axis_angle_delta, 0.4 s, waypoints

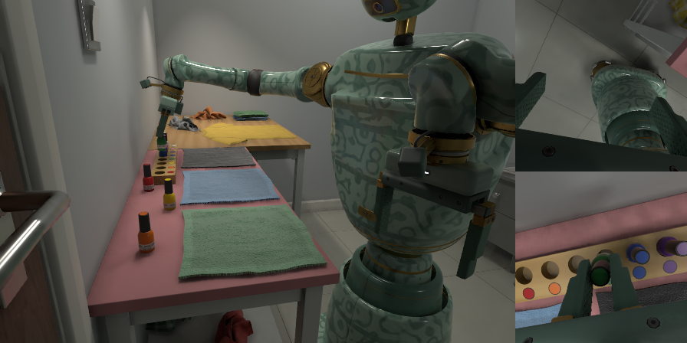R 497 -572 918, 31 -10 -94, -33 -95 -1, 18. L 380 250 908, -1 0 -100, 0 -100 0, 110. Base. Camera 764 450 1132, -50 -80 -32, -85 53 2

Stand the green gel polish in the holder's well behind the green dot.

right position: 0.0 0.0 -2.9; rotation: 0.21 -0.85 -0.49 0.1; gripper: 1.6
left position: 0.0 0.0 0.0
base: 0.0 0.0 0.0
